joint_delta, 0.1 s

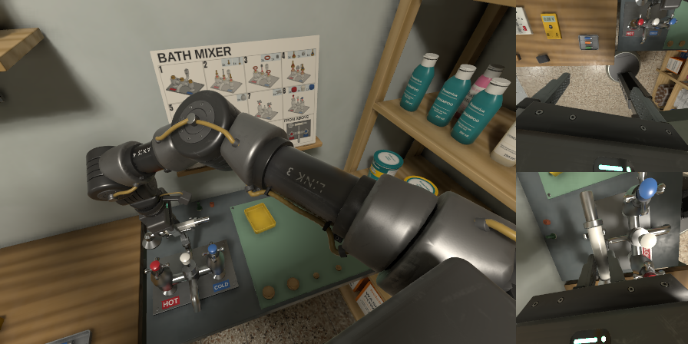R joints 94 -18 -129 56 -69 20 85, 573 -7 179, 4 -21 -98, -99 15 -8, 21. L joints 152 36 -122 122 -72 45 146, 400 271 531, 0 0 -100, -39 -92 0, 110. Torso joints 924. Base. Head -27 43. Camera 124 -37 761, 65 -33 -69, -46 -89 0

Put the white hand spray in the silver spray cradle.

R499498498496500502498490 B500500500 E501500
